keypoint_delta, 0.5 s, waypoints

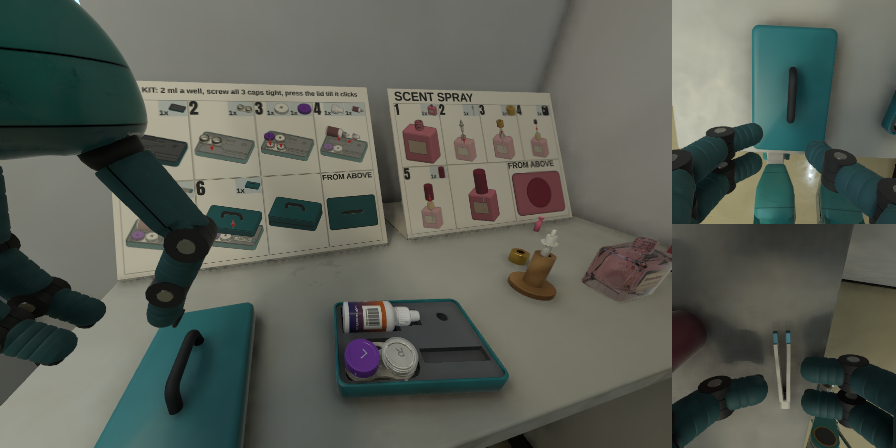R 528 204 212, -1 100 -1, 42 0 -91, 20, tips 0 -19 130, 12 18 131, -12 18 130. L -126 100 93, -1 100 0, 97 1 23, 30, tips 0 24 146, 12 -23 147, -12 -23 147. Base. Head -14 26. Camera 217, 0 44 90, 100 0 0

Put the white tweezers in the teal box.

R501507500502500495498500505t500505500i500495500m500496501 L500500500504500501495500499t500500500i500501500m500501500 E500499
